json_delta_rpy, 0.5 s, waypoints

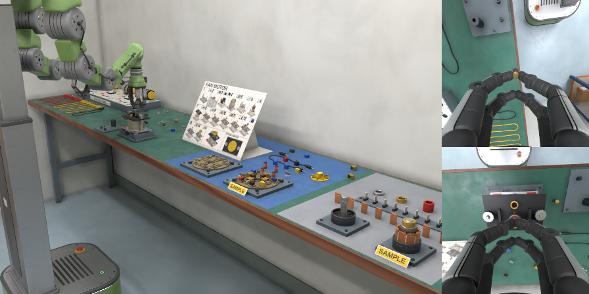R 496 82 154, 0 0 -100, 0 100 0, 0, tips 19 -5 145, 18 5 145, -18 5 146, -18 -6 146. L 370 461 176, 0 -1 -100, -99 14 0, 4, tips 19 10 146, 18 -10 146, -18 -4 145, -18 6 145. Base. Camera -548 -1906 641, 58 75 -30, 79 -62 -2

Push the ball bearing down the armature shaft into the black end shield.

{"right": {"position": {"x": -3.4, "y": -5.5, "z": -25.5}, "rotation": {"roll": -0.4, "pitch": 0.2, "yaw": 0.0}, "thumb": {"thumb_x": -0.1, "thumb_y": 10.5, "thumb_z": -4.5}, "index": {"index_x": 0.0, "index_y": -16.2, "index_z": -6.6}, "middle": {"middle_x": 0.0, "middle_y": -15.5, "middle_z": -7.4}, "ring": {"ring_x": 0.0, "ring_y": 14.3, "ring_z": -7.4}}, "left": {"position": {"x": 0.1, "y": -0.2, "z": 0.1}, "rotation": {"roll": 0.0, "pitch": 0.1, "yaw": 0.0}, "grip": 0.00, "thumb": {"thumb_x": 0.0, "thumb_y": -13.5, "thumb_z": -6.0}, "index": {"index_x": 0.0, "index_y": 20.0, "index_z": -10.2}, "middle": {"middle_x": 0.0, "middle_y": 16.2, "middle_z": -8.2}, "ring": {"ring_x": 0.0, "ring_y": -16.8, "ring_z": -8.6}}, "base": {"forward": 0.0, "left": 0.3, "turn_left": 0.0}}
